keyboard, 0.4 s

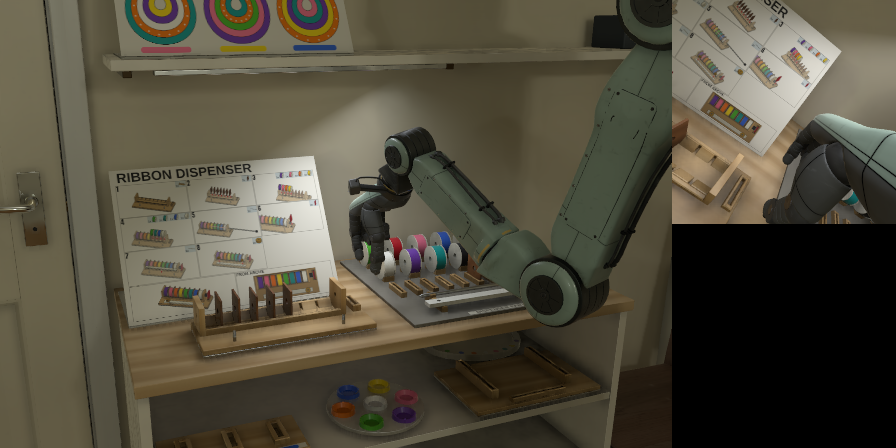R 60 439 1272, -1 100 0, -36 -1 93, 36, tips 19 18 149, 19 94 150, 8 53 89, -13 49 79. Base. Camera 542, 0 28 96, 100 0 0

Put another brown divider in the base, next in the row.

> d84 f4 w43
